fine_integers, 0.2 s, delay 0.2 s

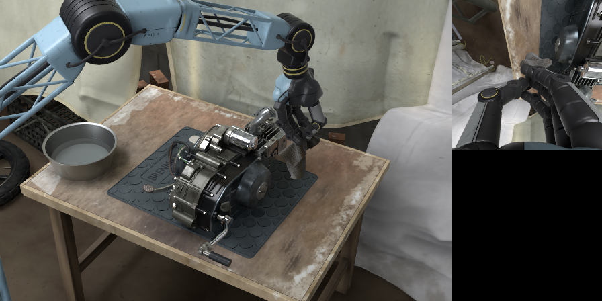R 192 -904 850, -3 -19 -98, 79 60 -14, 0, tips 0 -9 174, 30 -3 175, 0 14 181, -30 -2 175. Camera -1078 -326 1810, 77 -23 -59, -27 -96 2
19171,-90363,85015,13525,27571,-2813,0,0,-897,17408,3034,-318,17547,0,1358,18103,-3034,-178,17542

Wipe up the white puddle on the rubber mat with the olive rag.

19152,-90389,84983,13525,27576,-2781,0,0,-258,17109,3034,-316,17513,0,-115,17507,-3034,-180,17511
